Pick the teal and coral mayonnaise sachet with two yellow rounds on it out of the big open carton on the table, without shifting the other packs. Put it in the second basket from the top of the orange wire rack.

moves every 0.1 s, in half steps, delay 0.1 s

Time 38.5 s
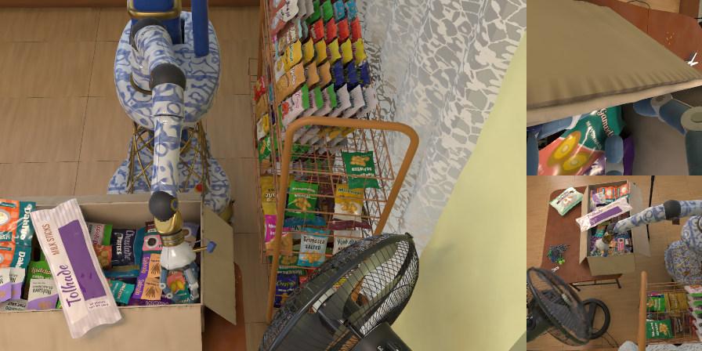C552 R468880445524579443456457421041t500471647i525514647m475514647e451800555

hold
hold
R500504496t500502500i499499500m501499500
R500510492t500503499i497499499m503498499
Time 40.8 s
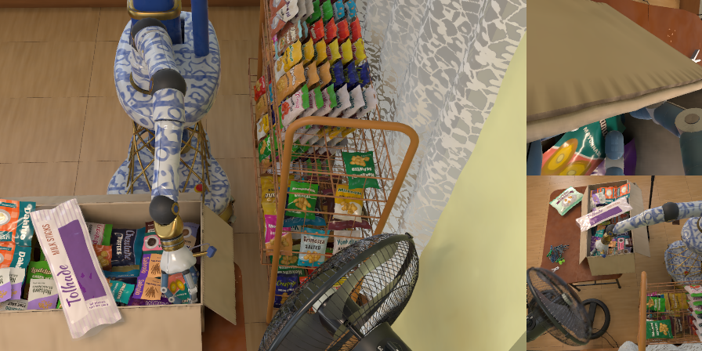C552 R468883443524579444454458422031t500476646i520512646m480512646e451803554

Rt500501500i498499500m502499500
hold
Rt500501500
Ri499499500m501499500
R498500498500506496500t500501500
R494498496504516488500t500501500i499499500
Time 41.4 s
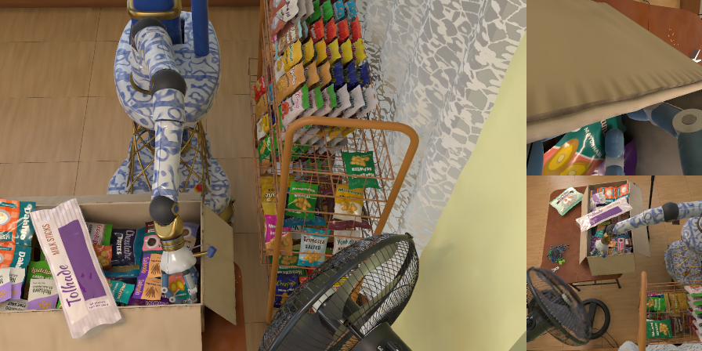C552 R468883443524579443452459423026t500477646i518510646m483510646e451804554

R494498494506518484500t500502500m501499500
R496498496502512490500
Ri499499500
R500498500500500500500t500501500i498499500m501499500
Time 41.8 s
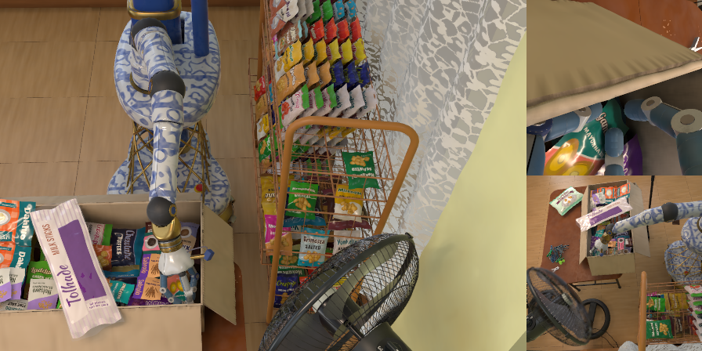C552 R467883442524579443442464426023t500479646i517509646m484509646e451804554

Rt500501500
Rt500502500
Rm501499500
Rm501500500
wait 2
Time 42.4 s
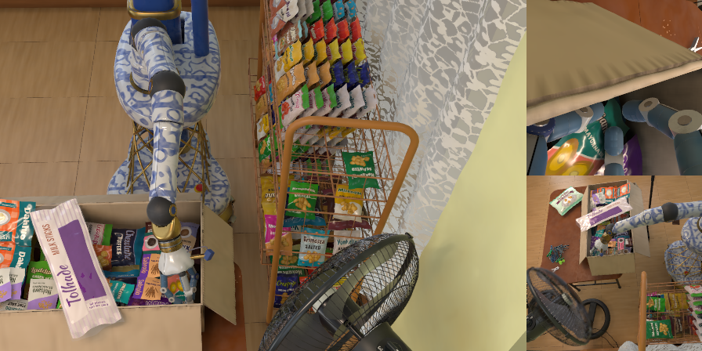C552 R467882442524579443443465426020t500481646i515509646m485509646e451805554

hold
hold
Rm499500500
hold
hold
hold
Ri501501500
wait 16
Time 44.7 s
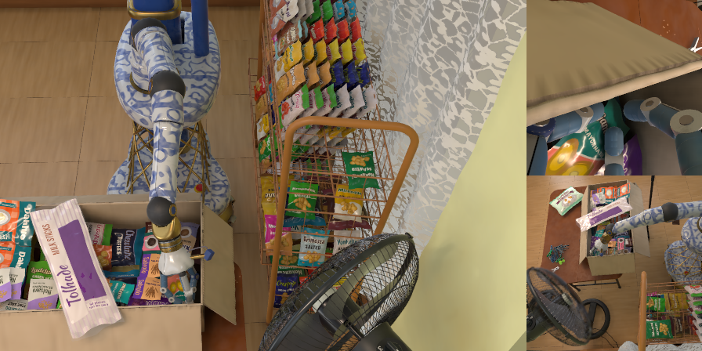C552 R467882442524579443443465426021t500481646i516509646m484509646e451805554

hold
hold
hold
hold
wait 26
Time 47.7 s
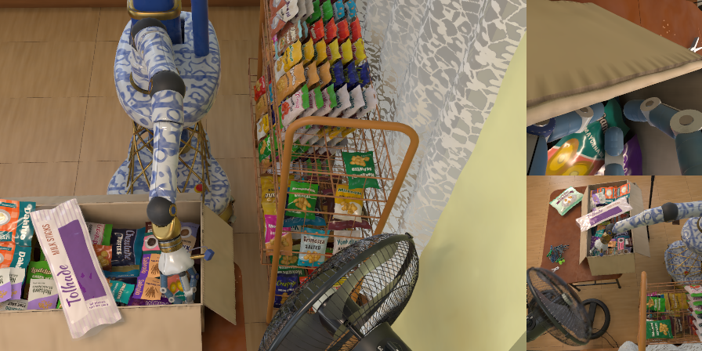C552 R467882442524579443443465426021t500481646i516509646m484509646e451805554

hold
hold
hold
hold
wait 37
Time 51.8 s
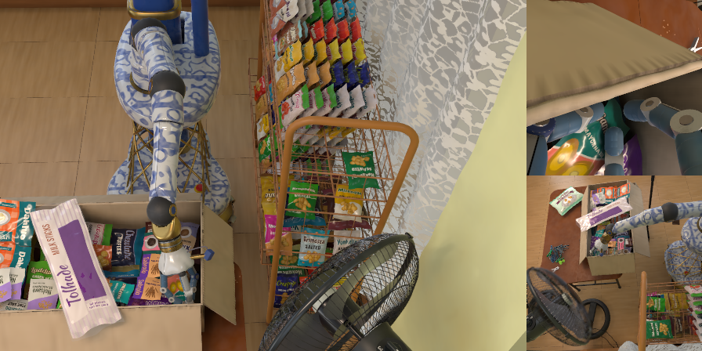C552 R467882442524579443443465426021t500481646i516509646m484509646e451805554

hold
hold
hold
hold
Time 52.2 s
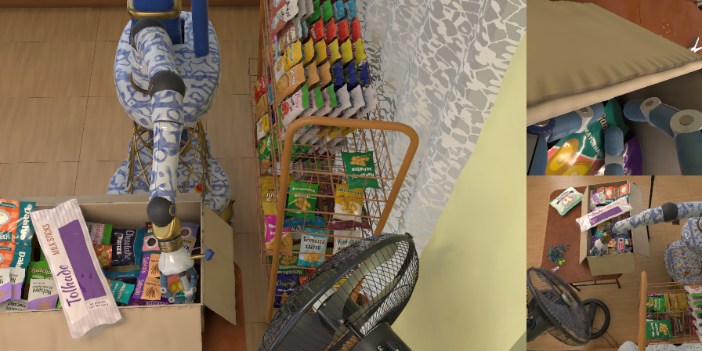C552 R467882442524579443443465426021t500481646i516509646m484509646e451805554

hold
hold
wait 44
R500500502
R500502502
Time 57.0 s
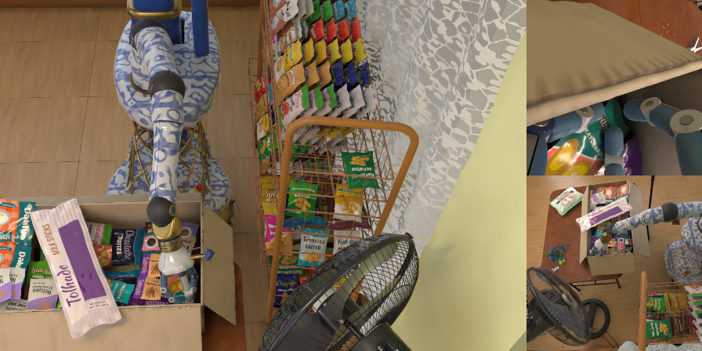C552 R467883442524579443443465426021t500481646i516509646m484509646e451804554

R500502500
hold
hold
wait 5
R496500500502508494500t500501500i498499500m501499500
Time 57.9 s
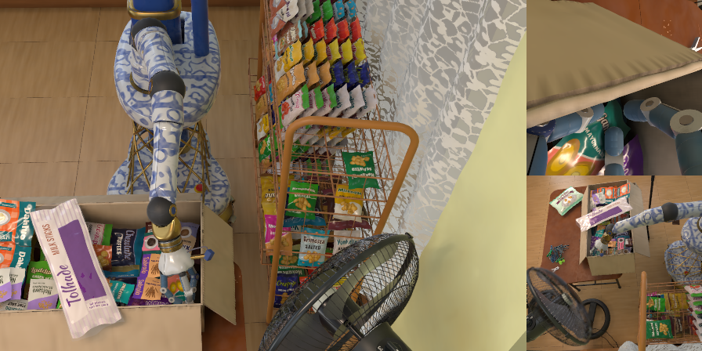C552 R467883442524579443443465426021t500481646i516509646m485509646e451805553

R494500498504514490500m502499500
hold
R498500500500504498500i498499500
Rt500502500m501499500
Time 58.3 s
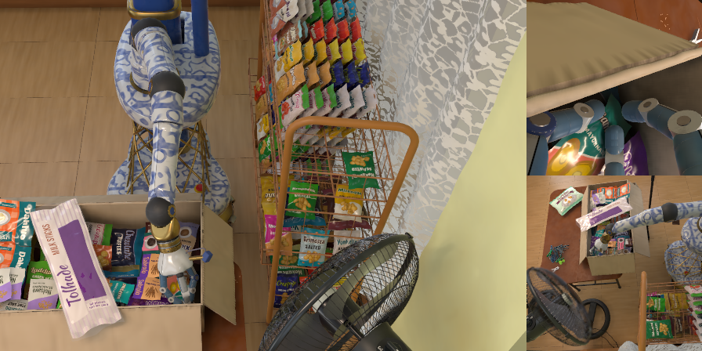C552 R466883442524579443437469429018t500481646i514508646m486508646e450805553

hold
hold
Rt500502500i499499500m501499500
Rt500502499
hold
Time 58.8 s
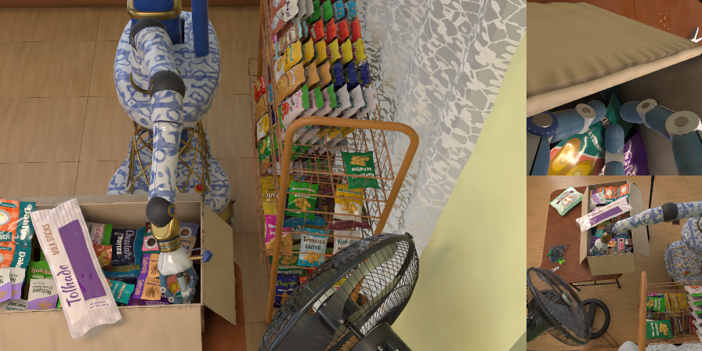C552 R466883442524579443436469430015t500483646i513508646m488507646e451805553

hold
hold
Rm499500500
Rt500499501m499500501
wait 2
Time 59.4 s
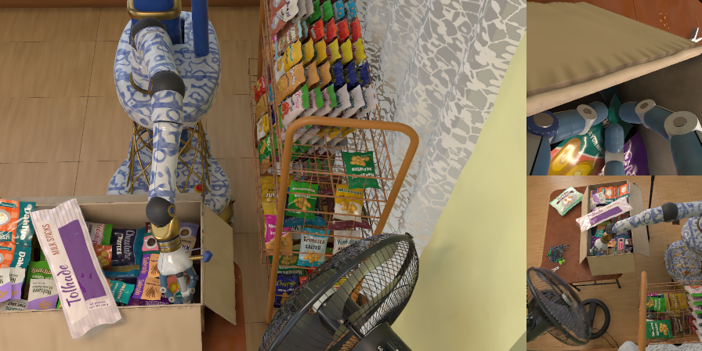C552 R466883442524579443436469430013t500484646i512507646m488507646e451805553

hold
hold
hold
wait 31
R500500500502500498500
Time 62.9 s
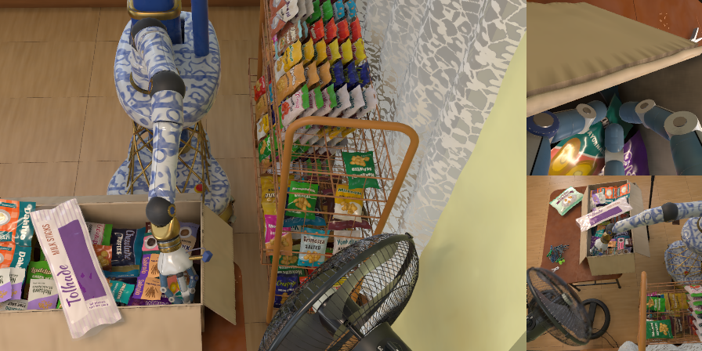C552 R466883442524579443436469430014t500483647i512507646m488507646e451805553

R498500498502506496500t500502499i499499500m501499499
R494500496504510492500i498499500m502499499
R496500498502508494500
hold
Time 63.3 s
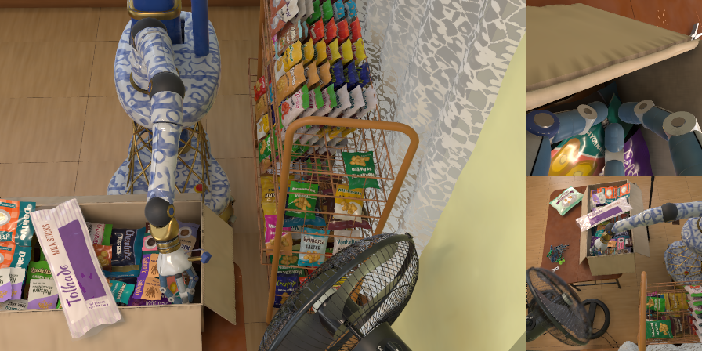C552 R465883441524579444432473432011t500485646i511506646m489506645e450806553

Rt500501500
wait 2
Rt500501500
hold
Rm501499500
hold
Rt500501500i499500500
hold
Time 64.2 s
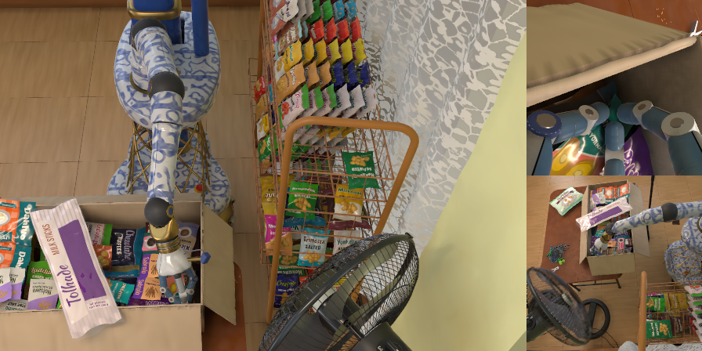C552 R466883441524579443432473432008t500486646i510506646m491506645e450805553

hold
hold
hold
hold
Ri501500500m499500501
hold
hold
Rm499500500
Rt500499500
hold
hold
Rt500501500i499500500m501500500
Rt500502500i498499500m501499500
hold
hold
hold
hold
Ri501500500
hold
Rm499500500
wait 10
Ri500501500
hold
hold
hold
Rt500501499i498499499m502499499
Rt500502499i497498499m503498499
R500502500
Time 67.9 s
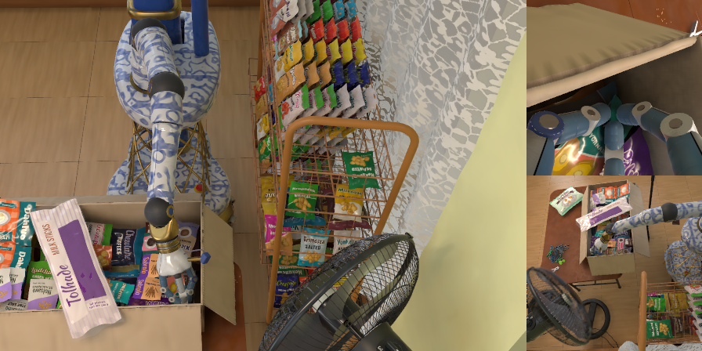C552 R466883441524579443432473432005t500488646i509506645m491505645e450805553

hold
Rt500501500
hold
hold
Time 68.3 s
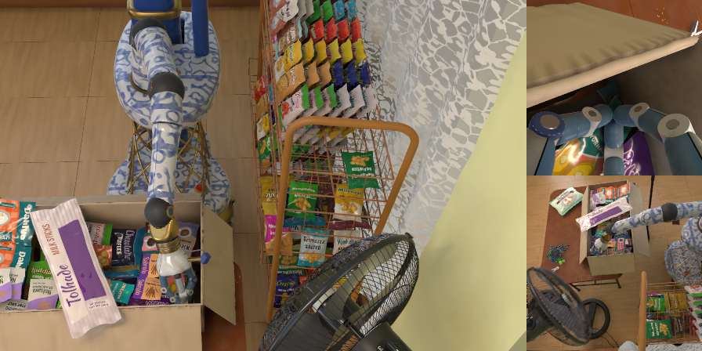C552 R466883441524579443432473432002t500490645i507504645m493504645e450806553

Rt500501500
hold
Rm501500500
hold
Ri498499499m502499499
Rt500501500
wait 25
R500492502e508498502
R498484504
R496478510
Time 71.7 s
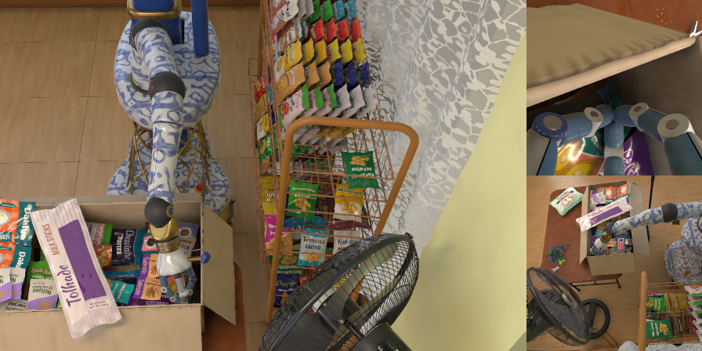C552 R466882442524579443432473432001t500490646i507504645m493504645e451805554

R494478514
R493482520t500500501i501501502m499501502
R496488514t500503501i498499502m502500502
R498496506t500504501m502499501
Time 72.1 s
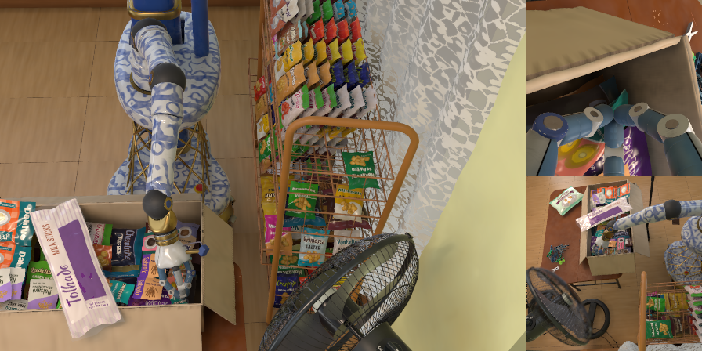C552 R464878445524579443432472432002t500491647i508505647m493504647e451798556

R500500500502500500500t500505500i495497500m504497500
R500500500t500506499i494496499m506497499
Ri495497499m504497499
Rt500505498i494497497m505497497
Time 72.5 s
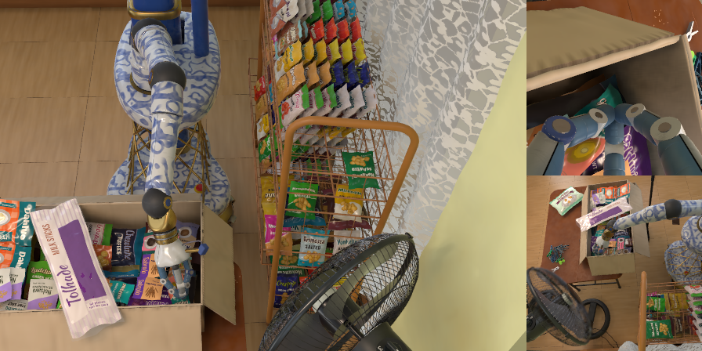C552 R464878445524579444432473432000t500493648i507504649m493504649e451799556

Rt500504498i496498497m504498497
hold
Rt500504498i495497497m505497497
Rt500505498i494496497m506496497
hold
hold
Rt500504498i495496497m505496497
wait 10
Ri495497497m505497497
hold
hold
hold
hold
hold
Rt500504497
hold
Ri494496497m506497497
Rt500506497i493496496m507496496
hold
hold
R498506502504490504500
R496514506508480510500
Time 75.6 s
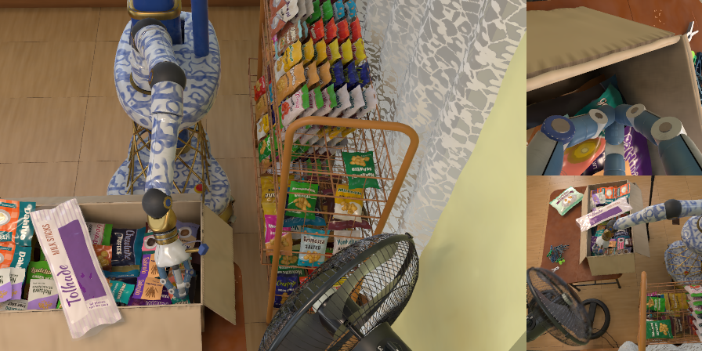C552 R464878445524579444432473432000t500493647i506504648m494504648e451799556

R494518506510478510500
R496516504512482506500t500505497
R498516502508490504500
R500514502i494496496m506496496
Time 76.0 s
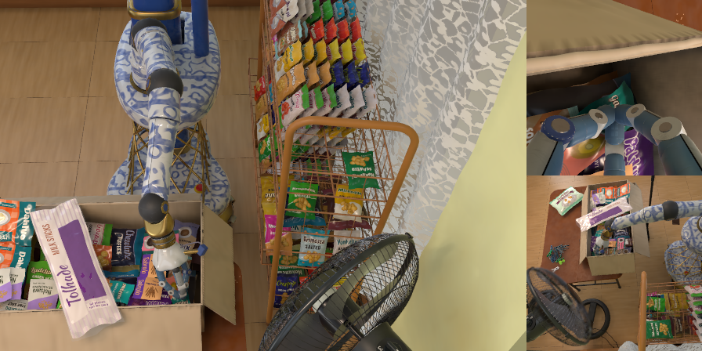C552 R464881446527584453444474422000t500493647i506504648m494504648e449804553

R502506502t500506498i492495496m507496497
R504502500500502502500
R508500500498504504500
R510500500498506504500m507495496
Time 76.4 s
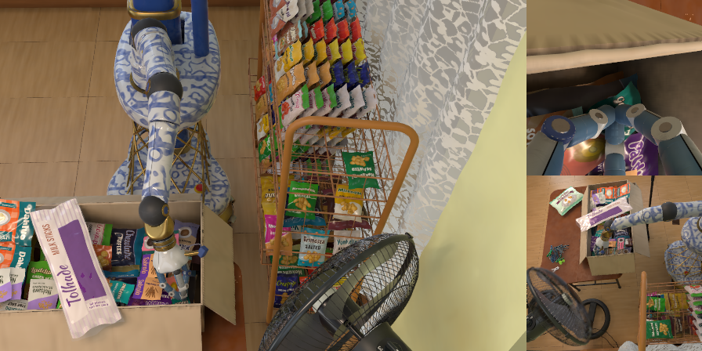C552 R464883446525585454444474421000t500493648i506504648m494504648e450805553

R512500502498506504500t500507498
R512500500498506504500m508495496
R512500500498504504500t500507497
R510500500498504504500
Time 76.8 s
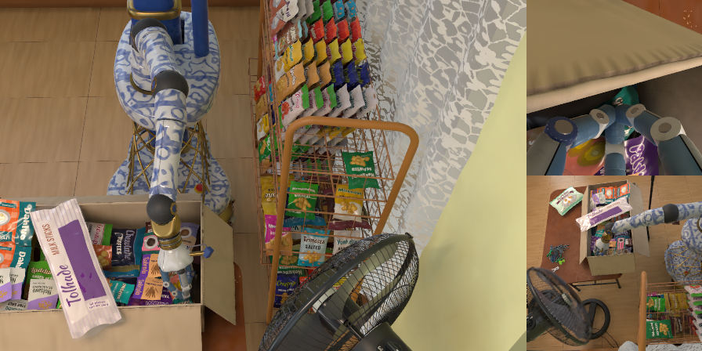C552 R466883447521585452442471424000t500494648i506504649m494504648e453805554

hold
Ri491494495
hold
hold
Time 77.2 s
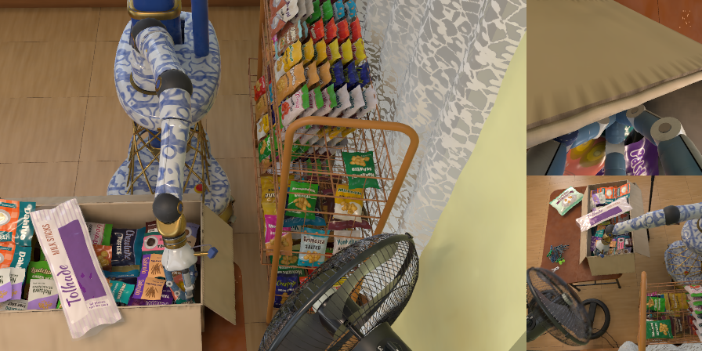C552 R467883447519585451441469425000t500494648i506504649m494504649e455805555

hold
hold
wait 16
R500498500
R500486502500502500500
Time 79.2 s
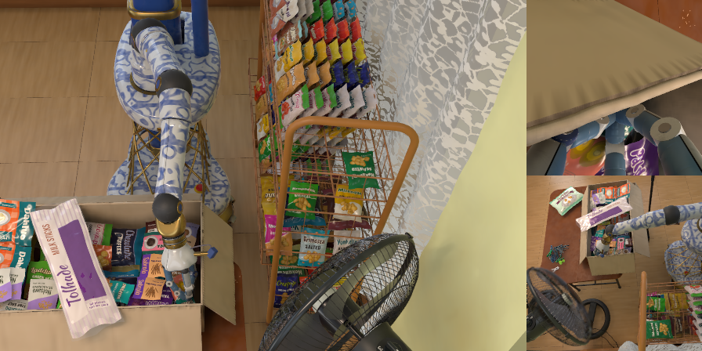C552 R467883447519585451441469425000t500494648i506504649m494504649e455805555

R498472504498502498500
R496462508496504494500
R492458514494506492500
R492460516494506492500
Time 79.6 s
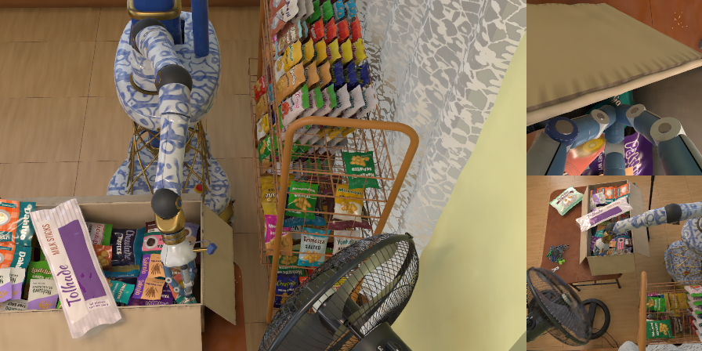C552 R467878447520584449440470426000t500494648i506504649m494504648e455800556

R494464516496506492500
R496480510
R498492504
R500500500500500500500
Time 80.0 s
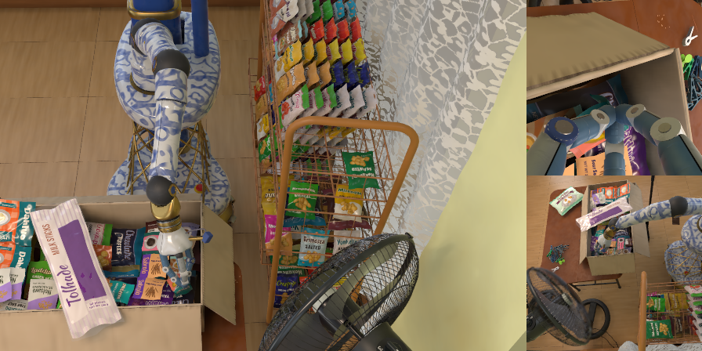C552 R466871450522581446435470430000t500494648i506504649m494504648e454791560

hold
hold
hold
hold
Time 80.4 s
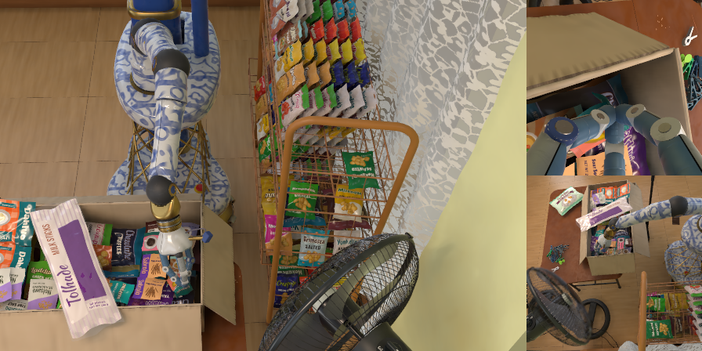C552 R466872450522581446435470430000t500494648i506504649m494504648e454791560

R500498500
hold
hold
hold
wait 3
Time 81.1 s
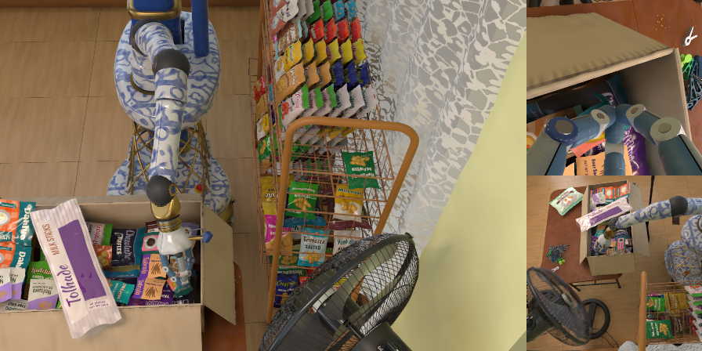C552 R466871450522581446435470430000t500494648i506504649m494504648e454791560

hold
hold
hold
hold
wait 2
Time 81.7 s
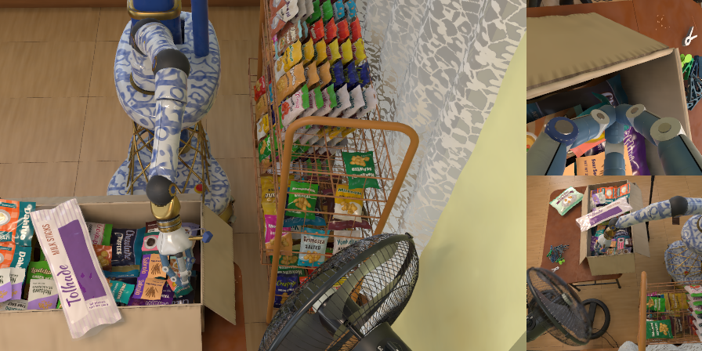C552 R466871450522581446435470430000t500494648i506504649m494504648e454791560

hold
hold
hold
hold
hold
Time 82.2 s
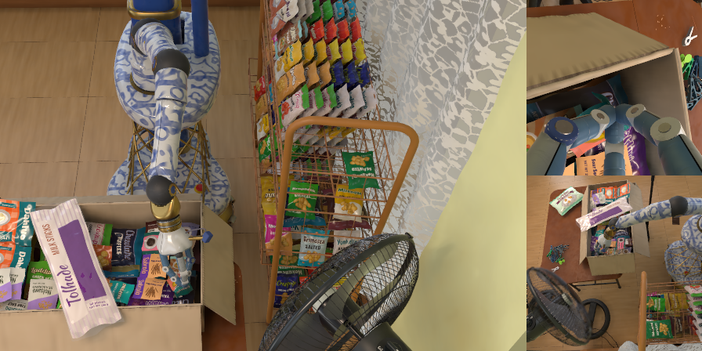C552 R466871450522581446435470430000t500494648i506504649m494504648e454791560

hold
hold
hold
hold
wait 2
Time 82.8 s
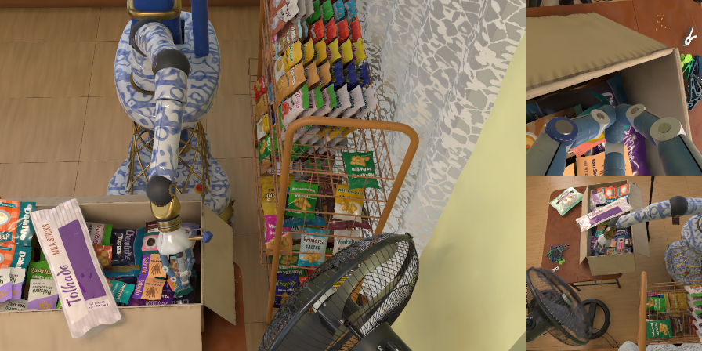C552 R466871450522581446435470430000t500494648i506504649m494504648e454791560

hold
hold
hold
hold
hold
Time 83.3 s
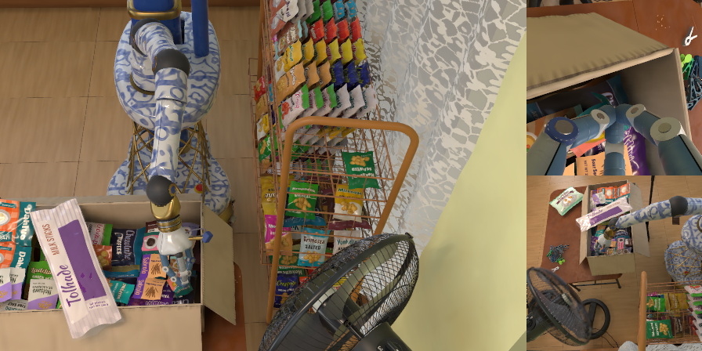C552 R466871450522581446435470430000t500494648i506504649m494504648e454791560

hold
hold
hold
hold
hold
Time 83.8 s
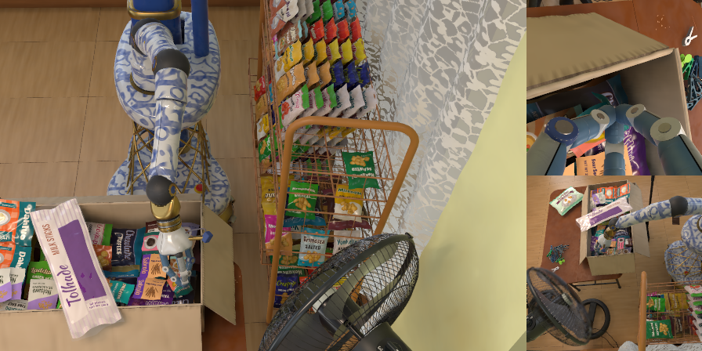C552 R466871450522581446435470430000t500494648i506504649m494504648e454791560

hold
hold
hold
hold
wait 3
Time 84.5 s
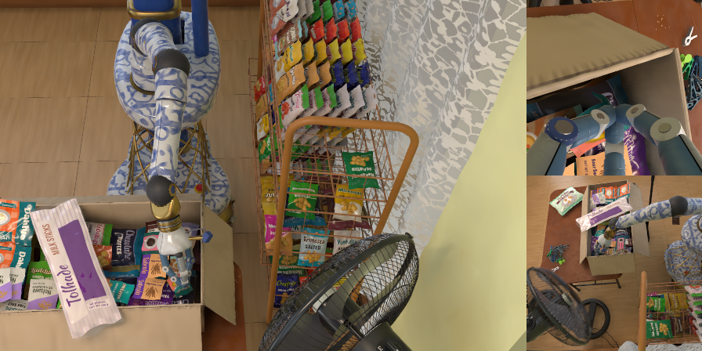C552 R466871450522581446435470430000t500494648i506504649m494504648e454791560

hold
hold
hold
hold
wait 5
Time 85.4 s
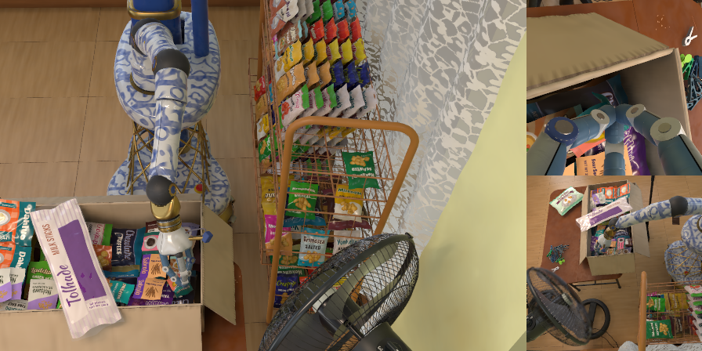C552 R466871450522581446435470430000t500494648i506504649m494504648e454791560

hold
hold
hold
hold
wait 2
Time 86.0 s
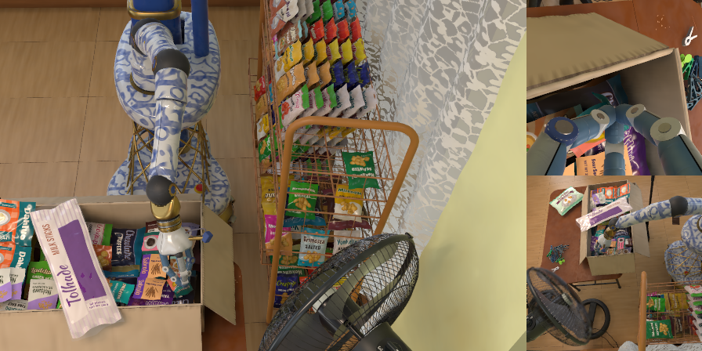C552 R466871450522581446435470430000t500494648i506504649m494504648e454791560

hold
hold
hold
hold
hold
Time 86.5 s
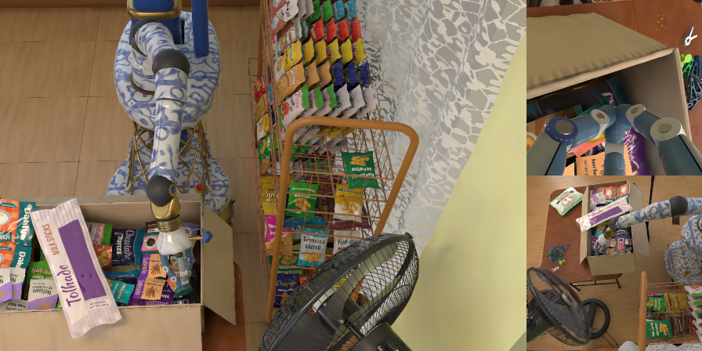C552 R466871450522581446435470430000t500494648i506504649m494504648e454791560

hold
hold
hold
hold
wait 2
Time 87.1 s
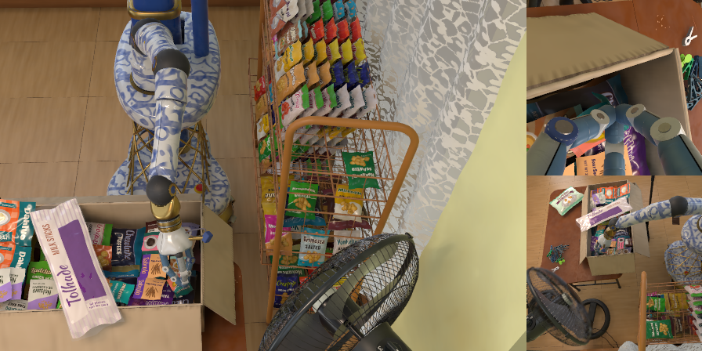C552 R466871450522581446435470430000t500494648i506504649m494504648e454791560

hold
hold
hold
hold
hold
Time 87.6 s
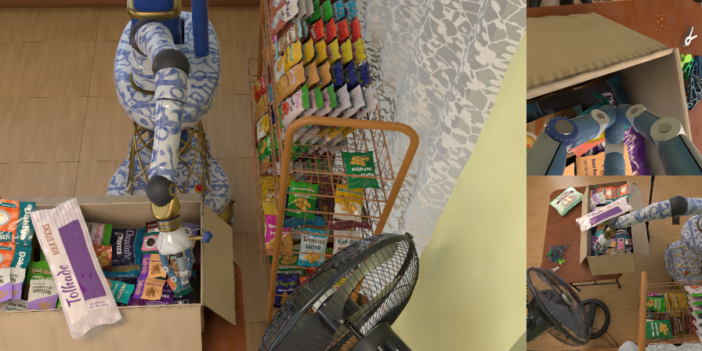C552 R466871450522581446435470430000t500494648i506504649m494504648e454791560

hold
hold
hold
hold
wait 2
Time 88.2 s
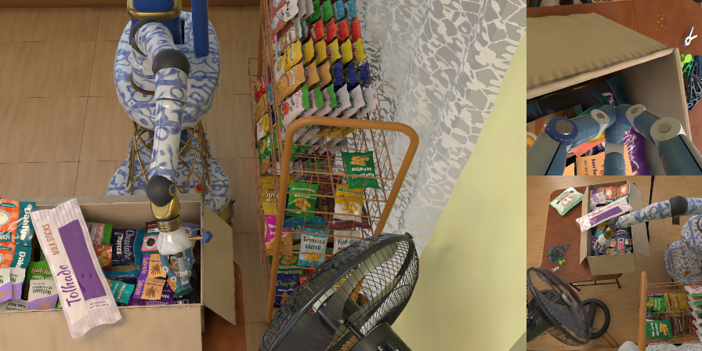C552 R466871450522581446435470430000t500494648i506504649m494504648e454791560

hold
hold
hold
hold
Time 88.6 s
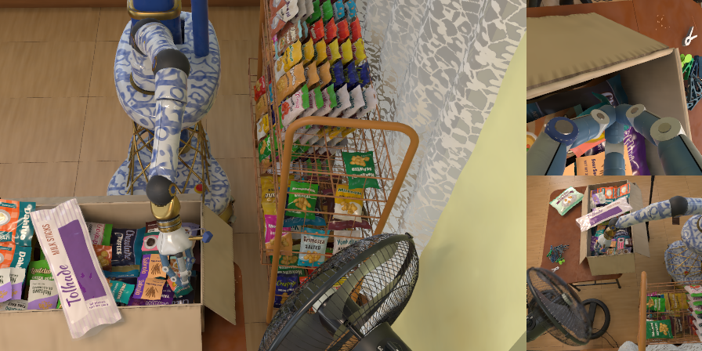C552 R466871450522581446435470430000t500494648i506504649m494504648e454791560

hold
hold
hold
hold
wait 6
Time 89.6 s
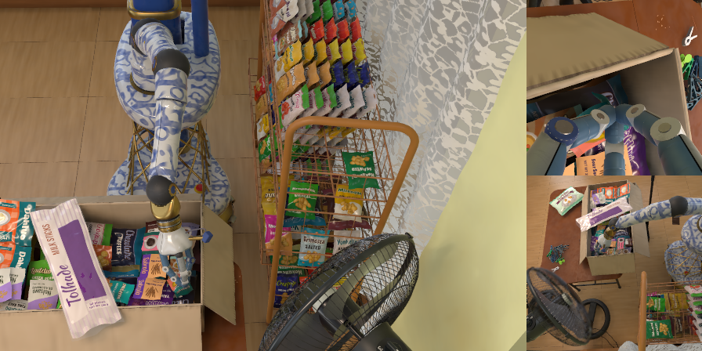C552 R466871450522581446435470430000t500494648i506504649m494504648e454791560

hold
hold
hold
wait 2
R498506500
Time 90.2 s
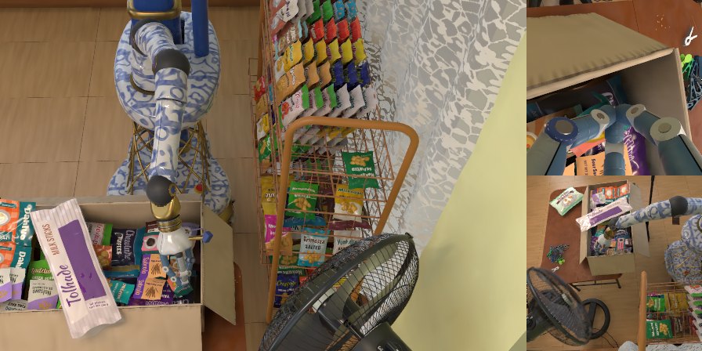C552 R466871450522581446435470430000t500494648i506504649m494504648e454791560

R496512498
R494516498
R494514498
R496512500
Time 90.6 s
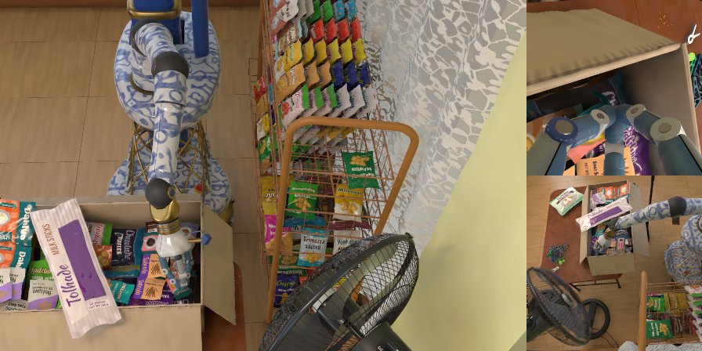C552 R465874450522581446435471430000t500494648i506504649m494504648e453793559

R498510500
Rt500504497i494496496m505497496
Rt500499498i499499497m500499497
Rt500496499i503501498m497501498
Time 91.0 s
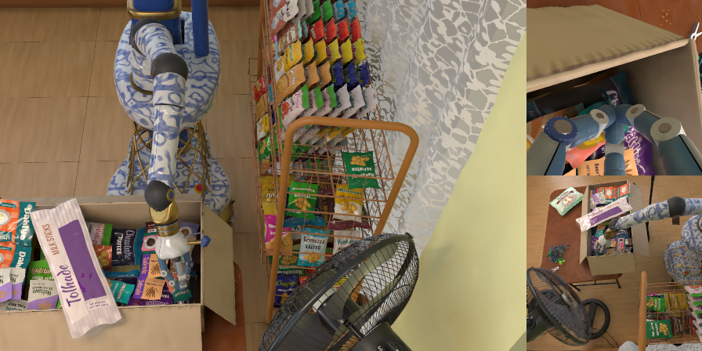C552 R464876450522581446435470430000t500493647i507504648m493504648e453793559

Rt500496499
hold
Rt500498500i502501500m498501500
R500498500t500497500i503502500m497502500
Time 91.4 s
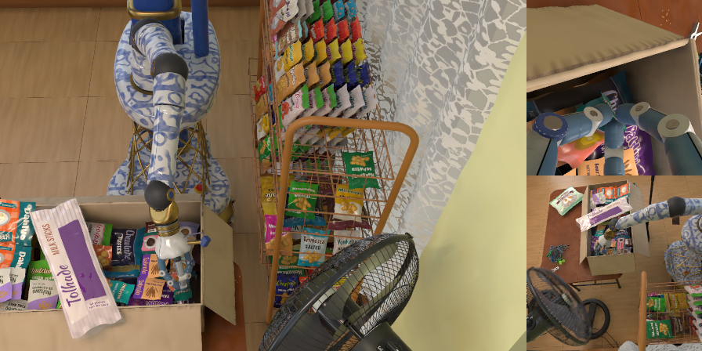C552 R464876450522581446435470430005t500489647i509505647m491505646e453793559

hold
hold
Rt500497500i503501500m498501500
R500498500t500497500i503501500m497502500
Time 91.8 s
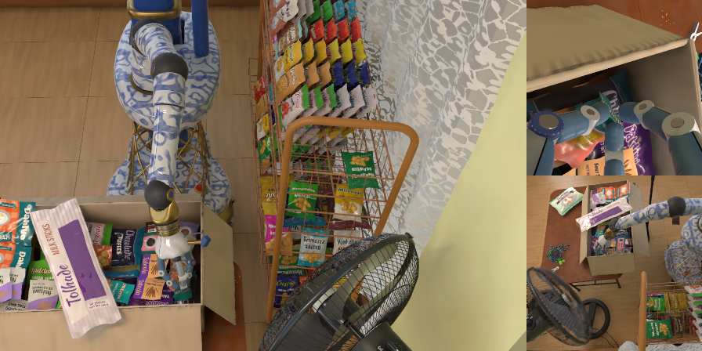C552 R464876450522581446435470430011t500486647i512507646m488507646e453793559

hold
R500498500
Rt500497500i503502500m498501500
R500498500t500497500m497501500
Rm498501500
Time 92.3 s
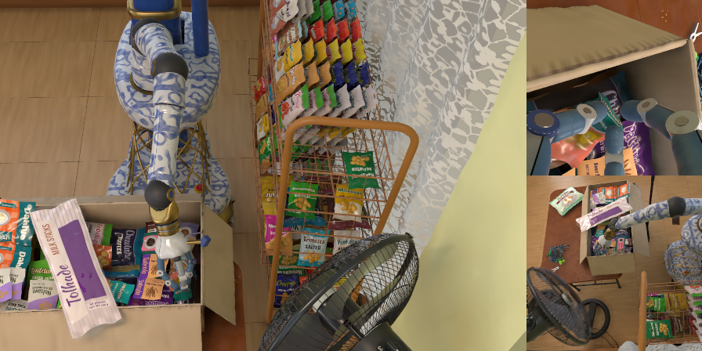C552 R464875450522581446435470430018t500483646i515508646m485509646e453793559

R500498500
Rt500497500i502502500m497502500
Rt500497500i503502500
R500498500
hold
